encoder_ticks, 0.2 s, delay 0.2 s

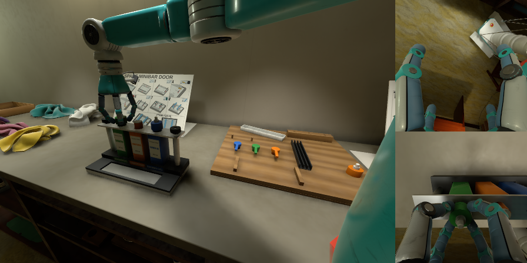R joints 84 30 -75 41 91 -85 -133, 624 -225 958, 0 0 -100, -94 35 0, 29, tips 0 -23 124, 21 0 124, 0 19 124, -20 0 125. L joints 88 78 -44 114 -61 114 -25, 347 300 1220, 0 0 -100, 0 -100 0, 126, tips 0 73 123, 73 0 123, 0 -73 123, -73 0 123. Torso joints 478. Base. Head -46 23. Camera 142 -66 1107, 64 -66 -39, -72 -70 0
3000,2393,1190,2514,3082,1079,533,29,0,-23,124,21,0,124,0,19,124,-20,0,125,3051,2936,1543,3350,1356,3345,1767,126,0,73,123,73,0,123,0,-73,123,-73,0,123,478,0,0,2048,1529,2311

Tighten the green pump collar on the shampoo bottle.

2999,2392,1186,2511,3085,1081,1133,11,0,-4,116,0,0,113,0,0,113,3,0,112,3048,2938,1543,3353,1355,3342,1767,126,0,73,123,73,0,123,0,-73,123,-73,0,123,480,0,0,2048,1531,2311
